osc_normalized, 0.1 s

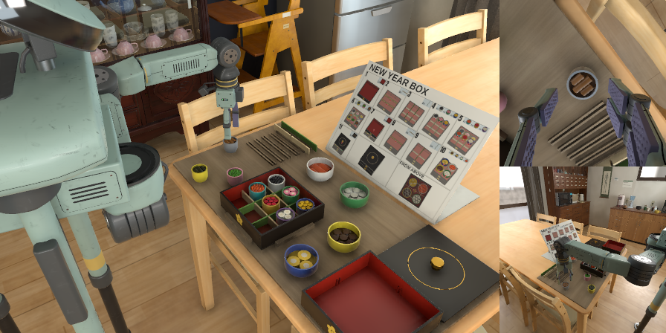R 552 453 802, 0 0 -100, 46 89 0, 61. Base. Camera 241 -670 1523, 25 76 -60, 94 -34 -3

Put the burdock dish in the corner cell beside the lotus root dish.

[0.000, 0.000, -0.013, 0.000, 0.000, 0.000, -0.02, 0.000, 0.000, 0.000]
